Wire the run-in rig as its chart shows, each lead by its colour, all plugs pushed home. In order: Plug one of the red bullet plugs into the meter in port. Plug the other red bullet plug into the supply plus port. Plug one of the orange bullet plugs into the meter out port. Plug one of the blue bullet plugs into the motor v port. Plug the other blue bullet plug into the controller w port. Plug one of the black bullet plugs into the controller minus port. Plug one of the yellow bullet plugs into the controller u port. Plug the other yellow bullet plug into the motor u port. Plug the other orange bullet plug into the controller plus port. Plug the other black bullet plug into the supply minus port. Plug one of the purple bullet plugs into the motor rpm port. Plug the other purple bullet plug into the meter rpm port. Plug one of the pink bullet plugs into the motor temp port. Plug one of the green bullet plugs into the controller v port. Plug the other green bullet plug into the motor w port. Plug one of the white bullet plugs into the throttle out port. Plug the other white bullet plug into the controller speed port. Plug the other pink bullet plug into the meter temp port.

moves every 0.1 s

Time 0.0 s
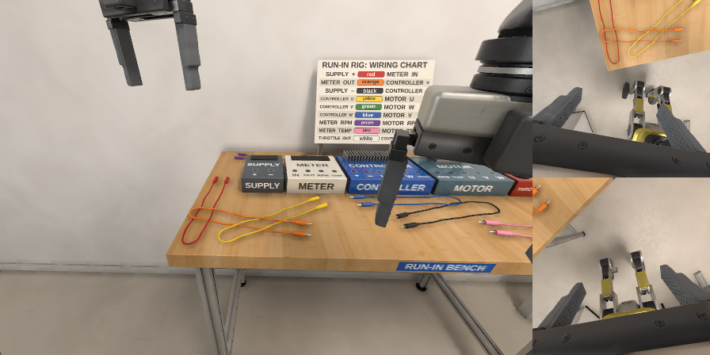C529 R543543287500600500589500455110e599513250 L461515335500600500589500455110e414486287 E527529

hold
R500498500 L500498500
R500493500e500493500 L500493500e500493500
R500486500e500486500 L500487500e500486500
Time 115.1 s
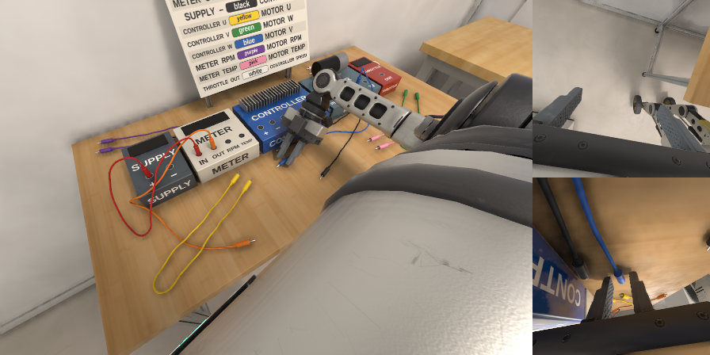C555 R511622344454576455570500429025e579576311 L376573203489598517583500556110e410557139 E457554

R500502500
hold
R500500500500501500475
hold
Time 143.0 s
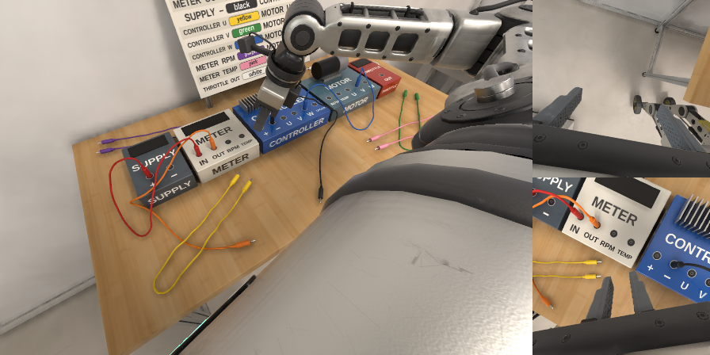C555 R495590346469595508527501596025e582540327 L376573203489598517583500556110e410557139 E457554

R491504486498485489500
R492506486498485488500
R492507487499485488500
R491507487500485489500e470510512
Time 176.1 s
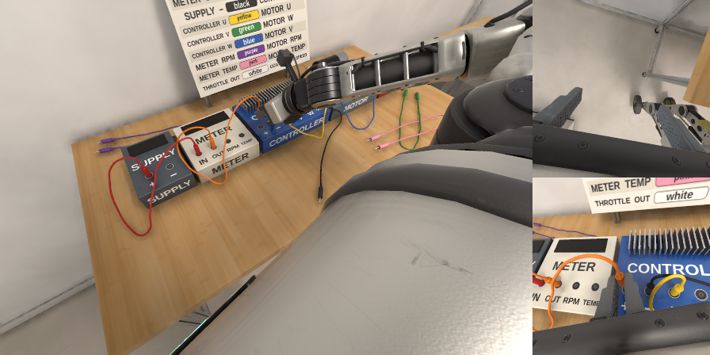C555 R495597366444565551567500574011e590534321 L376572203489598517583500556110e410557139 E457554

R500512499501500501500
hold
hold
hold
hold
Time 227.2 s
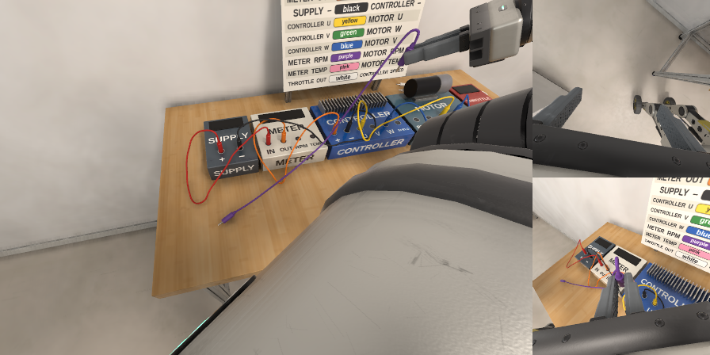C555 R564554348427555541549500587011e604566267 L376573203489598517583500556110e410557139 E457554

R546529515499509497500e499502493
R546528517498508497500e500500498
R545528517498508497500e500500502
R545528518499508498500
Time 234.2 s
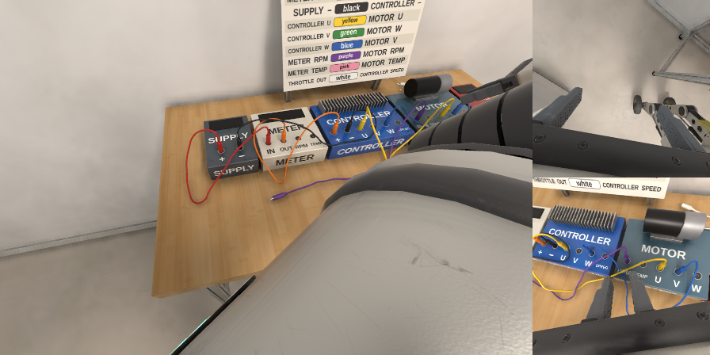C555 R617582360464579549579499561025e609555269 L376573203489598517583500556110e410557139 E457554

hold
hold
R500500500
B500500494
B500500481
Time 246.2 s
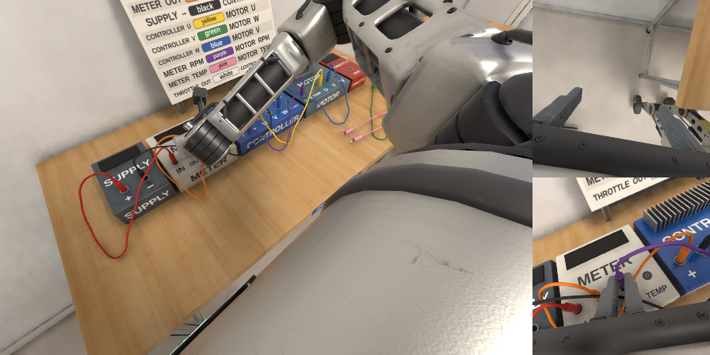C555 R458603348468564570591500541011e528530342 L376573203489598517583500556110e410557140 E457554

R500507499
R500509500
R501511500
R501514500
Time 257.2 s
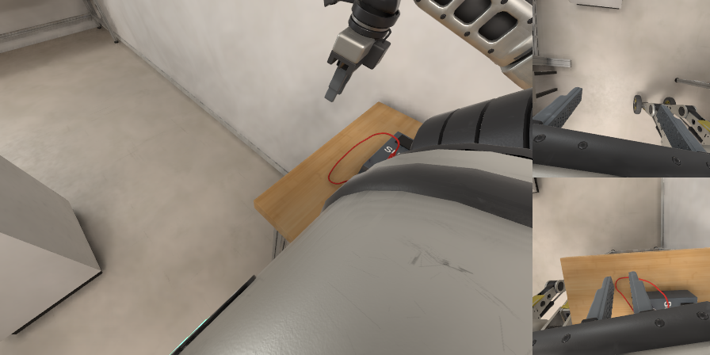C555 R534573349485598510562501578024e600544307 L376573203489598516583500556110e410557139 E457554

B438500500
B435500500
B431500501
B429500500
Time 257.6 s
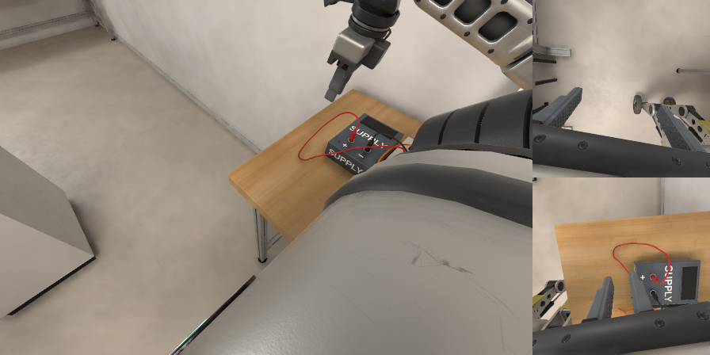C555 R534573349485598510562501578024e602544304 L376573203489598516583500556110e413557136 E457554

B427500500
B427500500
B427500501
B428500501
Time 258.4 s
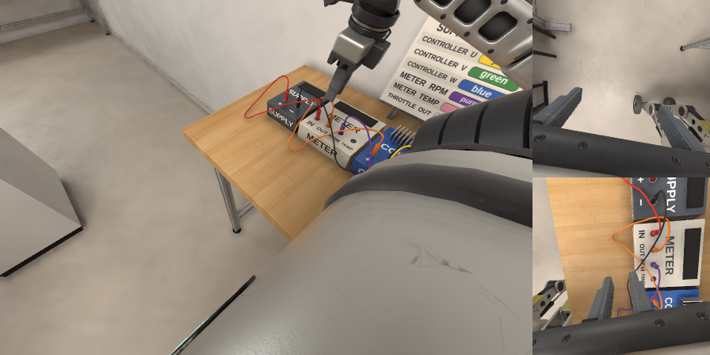C555 R534573349485598510562501578024e599544307 L376573203489598517583500556110e410557140 E457554

B442500501
B447500500
B453500500
B458500500
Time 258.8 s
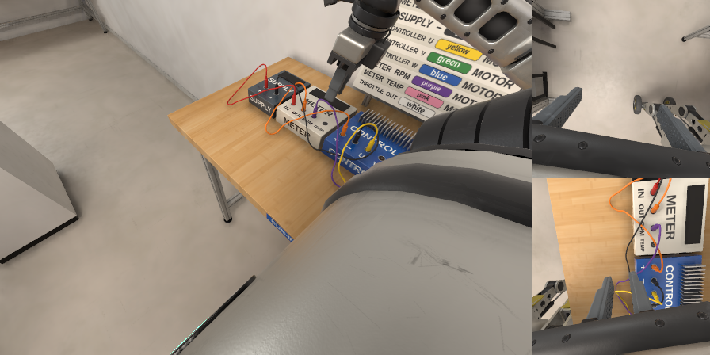C555 R534573349485598510562501578024e599544308 L376573203489598517583500556110e410557140 E457554

B464500500
B471500500
B479500500
B486500500
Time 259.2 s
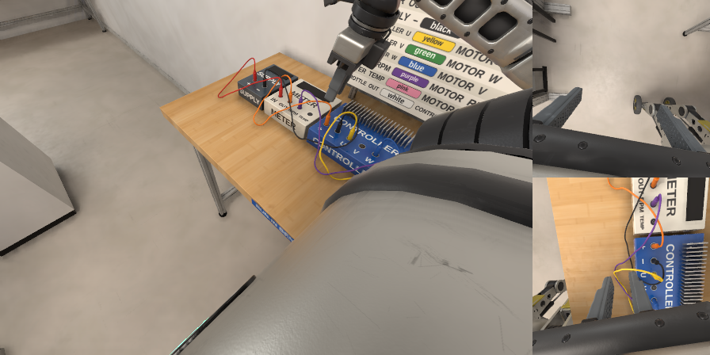C555 R534573349485598510562501578024e600544307 L376573203489598517583500556110e411557139 E457554

B492500500
B497500498
B500500493
B501500485
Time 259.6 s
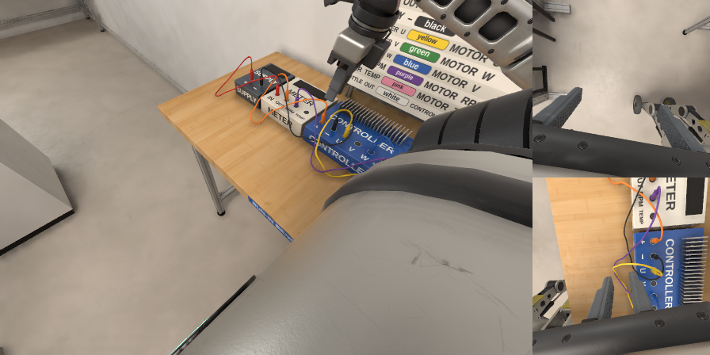C555 R534573349485598510562501578024e600544307 L376573203489598517583500556110e410557140 E457554

B500500477
R501500500 B500500470
L500500501 B500500463
R501500500500501500500 B500500455
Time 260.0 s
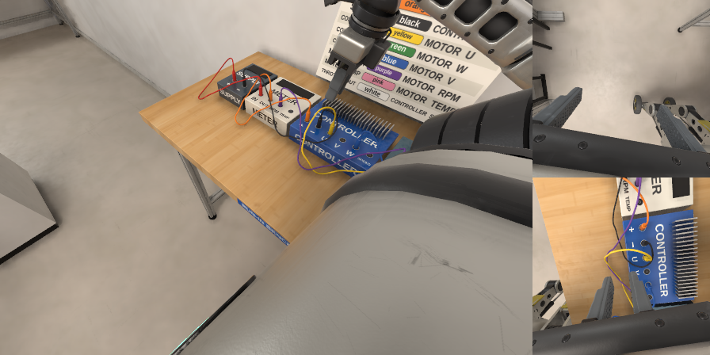C555 R534573349485598510562501578024e600544307 L376573203489598517583500556110e410557140 E457554

B499500449
B499500443
B500500438
R500500500 B500500432
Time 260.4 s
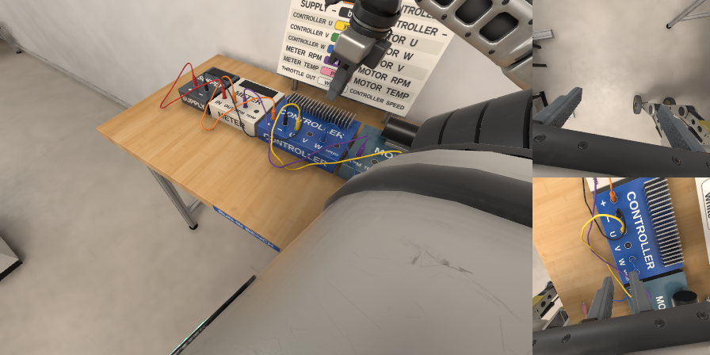C555 R535573349485598510563501578024e600544307 L376573204489598516583500556110e410557140 E457554

L500500501 B500500428
B500500424
B500500421
R500500500 B500500419
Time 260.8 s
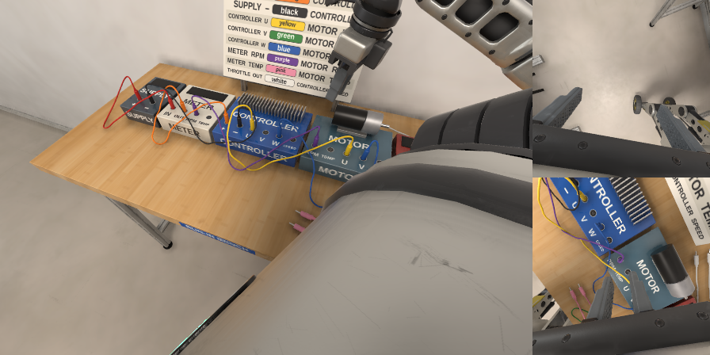C555 R535573349485598510563501578024e602544304 L376573204489598516583500556110e407557142 E457554

B500500417
B500500416
B500500415
B500500415
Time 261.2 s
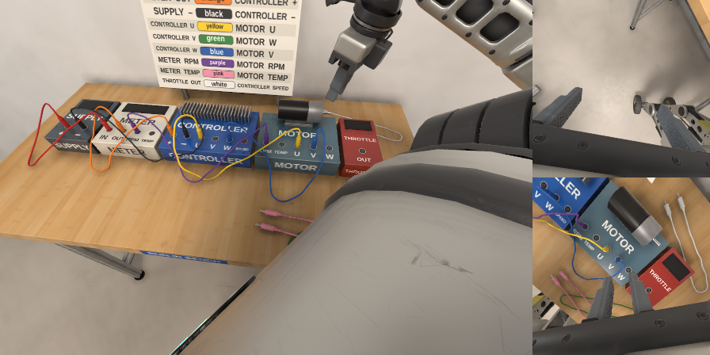C555 R535573349485598510563501578024e600544307 L376573204489598516583500556110e410557140 E457554

B500500416
B500500418
B500500421
B500500424
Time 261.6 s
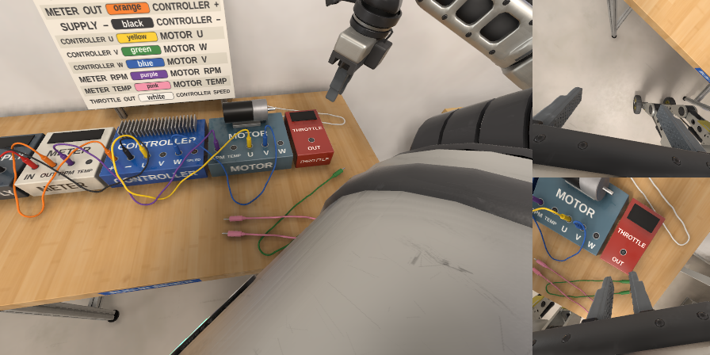C555 R535573349485598510563501578024e600544307 L376573204489598516583500556110e410557139 E457554

B500500427
B500500431
B500500436
B500500442
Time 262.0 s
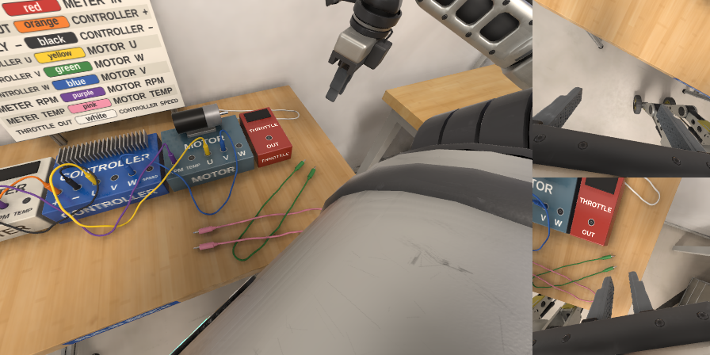C555 R535573349485598510563501578024e600544307 L376573204489598516583500556110e410557139 E457554

B500500448
B500500454
R499500500 L500500499 B500500461
B500500468
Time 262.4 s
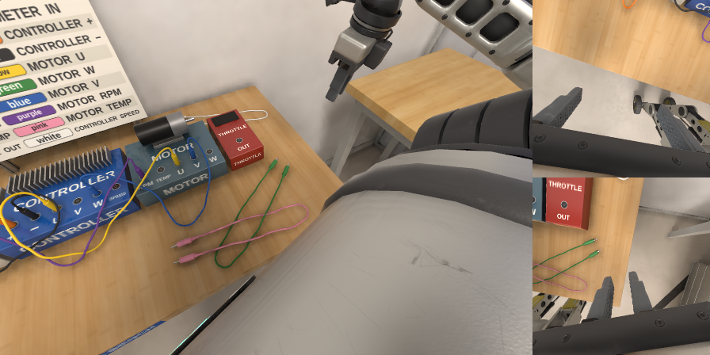C555 R535573349485598510563501578024e600544307 L376573204489598516583500556110e410557139 E457554

B500500475
B500500483
R499500500 L500500499 B500500491
hold
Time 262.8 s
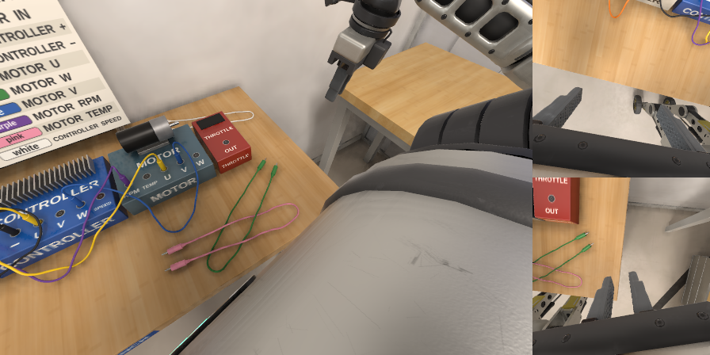C555 R534573349485598510563501578024e600544307 L376573203489598516583500556110e410557139 E457554

hold
hold
hold
E507500
E528500
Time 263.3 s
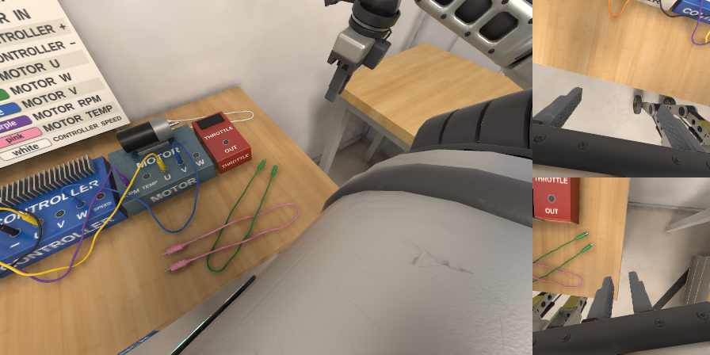C555 R534573349485598510563501578024e600544307 L376573203489598517583500556110e410557140 E457554

E561500
E594500
E617500
E625500
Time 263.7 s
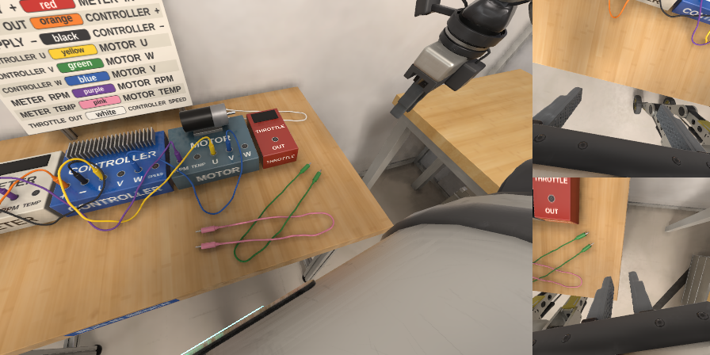C555 R572573330490598515585501553024e620544270 L375573245495598519597500526110e386557173 E476554

E614500
E587500
E551500
hold
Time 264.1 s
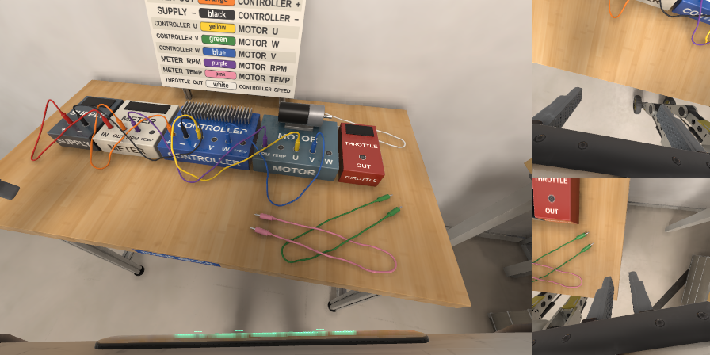C555 R606573294496598517599501516024e627544220 L391573291503598519599500486110e374557221 E499554

hold
hold
hold
hold
hold
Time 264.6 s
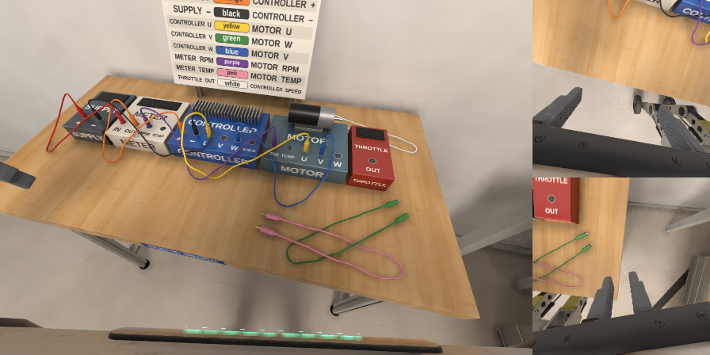C555 R609573289497598518599501511024e626544213 L394573296504598519598500482110e373557227 E502554

R494502500499503500500
R488505501497507500500
R480508501495511500500
R474510502493515500500
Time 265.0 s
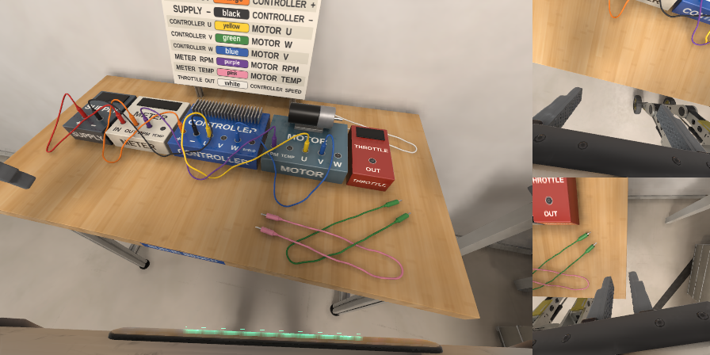C555 R604575289498599514600501502024e627541216 L394573296504598519598500482110e373557227 E502554

R470511502492517500500
R469511502492517501500
R468511501493517502500
R468511501493518502500
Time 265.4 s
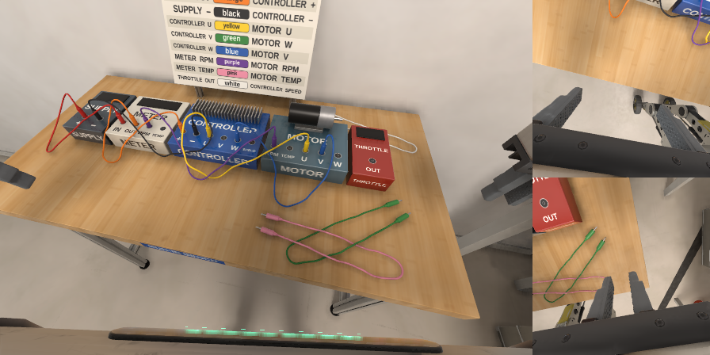C555 R589580290499600501596501474024e629533228 L394573296504598519598500482110e373557227 E502554

R468511502493518502500
R467511502493518503500
R467511502493518504500
R467511502493518505500e494485528
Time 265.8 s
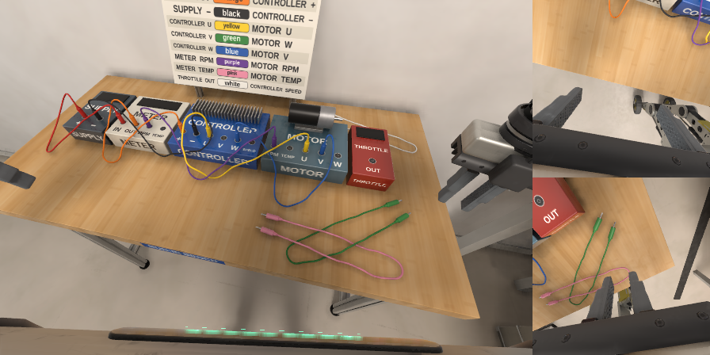C555 R575585291494599491586500449024e627526241 L394573296504598519598500482110e373557227 E502554

R467511502494517505500
R467510503494517505500
R467511503494518505500
R467511503495518506500
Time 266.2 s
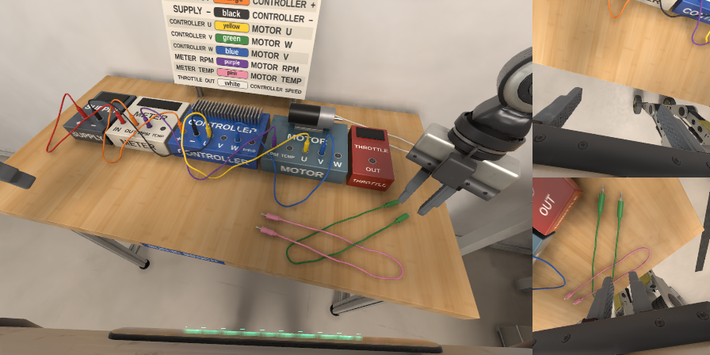C555 R561590292484598485570500428024e624522254 L394573296504598519598500482110e373557227 E502554

R466511503495517506500
R466510503495517507500e490497521
R466510504496518507500
R467510504497518507500
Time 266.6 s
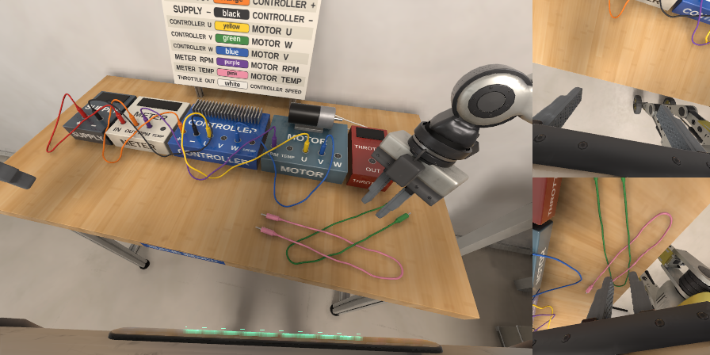C555 R546595293471594484549500413024e619521263 L394573296504598519598500482110e373557227 E502554

R466510504497518507500
R466510505497517508500
R468511505498517508500
R470511505499517507500
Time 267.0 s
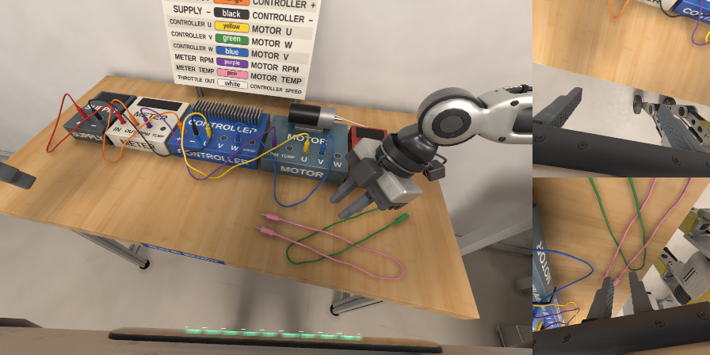C555 R532599296458590489525500403024e616524270 L394573296504598519598500482110e373557227 E502554

R472512505499517507500e490504514
R474513505499517508500
R477514505500516508500
R480514503500515507500e494514508
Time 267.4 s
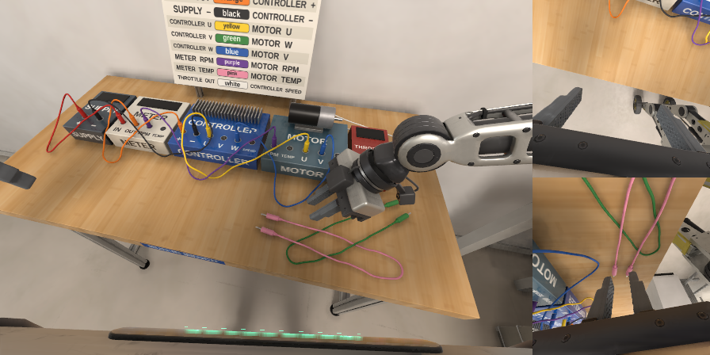C555 R521605298447585500501500400024e612526276 L394573296504598519598500482110e373557227 E502554

R484511503500512505500e497517505
R488508502500509504500e500520500 Le500500501
R489507501500507504500e505536492
R491507501501507504500e508551482
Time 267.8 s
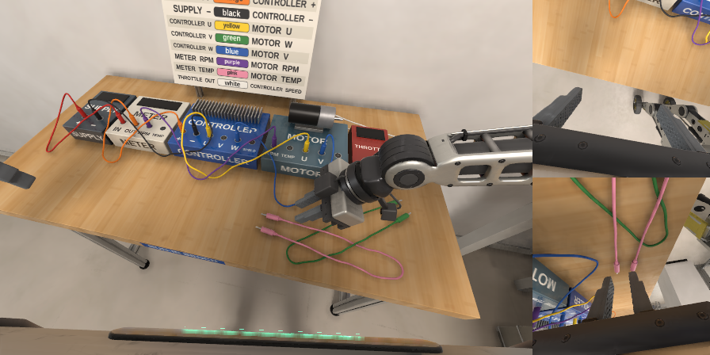C555 R515608298442581507488499401024e612536276 L394573296504598519598500482110e373557227 E502554

R492508502501507504500e507557476
R495508503501507503500e502555474
R495508503501507502500e497550475
R495507503501507503500e494545474
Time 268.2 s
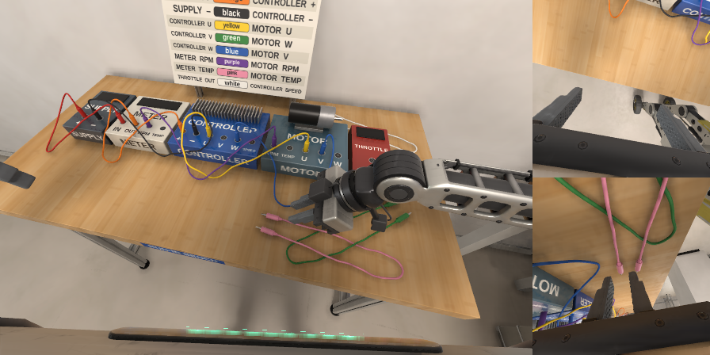C555 R513612299440579514478500403024e613559266 L394573296504598519598500482110e373557227 E502554

R493507502501507503500e491541475
R494508502501507503500e489536477
R496505501501505502500e492523484
Re497509493
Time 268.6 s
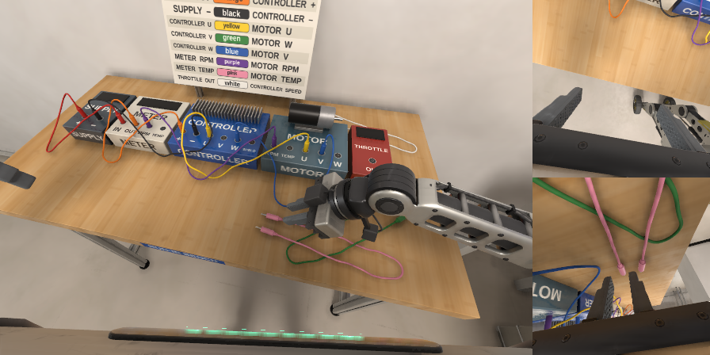C555 R511614300439577520470500405024e609574257 L394573296504598519598500482110e373557227 E502554

hold
hold
R493504501499500500500e491510501
R486508503e483519501
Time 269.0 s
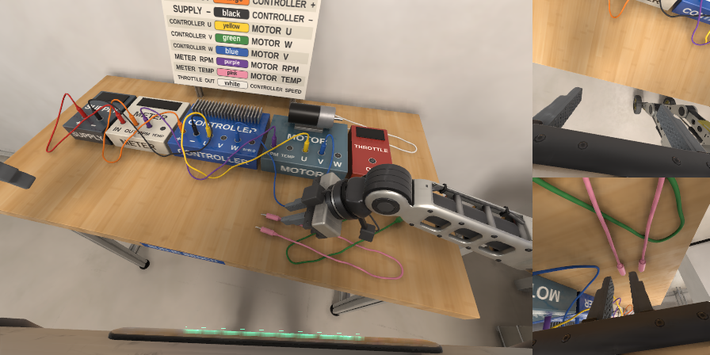C555 R510615300439577519470500405024e607576256 L394573296504598519598500482110e373557227 E502554

R481510505e478523500
R482510505e477523499
R487511503e481520494
R493513502e486516490
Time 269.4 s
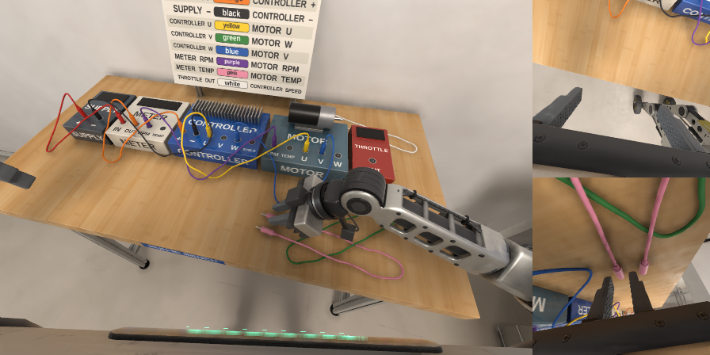C555 R502620302439577519470499405024e599585255 L394573296504598519598500482110e373557227 E502554

R497510501e491511490
R500507500e495508493
Re498504496
hold
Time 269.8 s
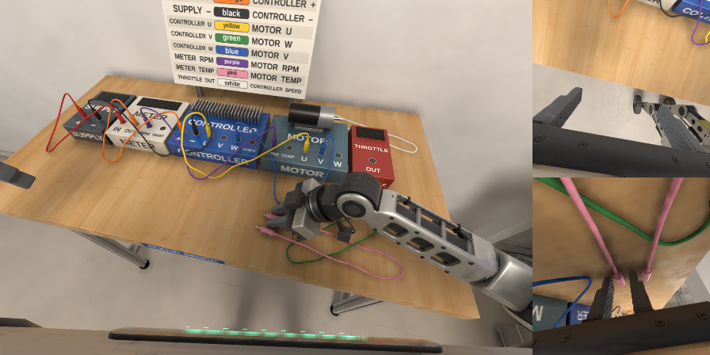C555 R502623302439577519470500405024e596589252 L394573296504598519598500482110e373557227 E502554

R500500500
R500500500500500500476
hold
R500500500
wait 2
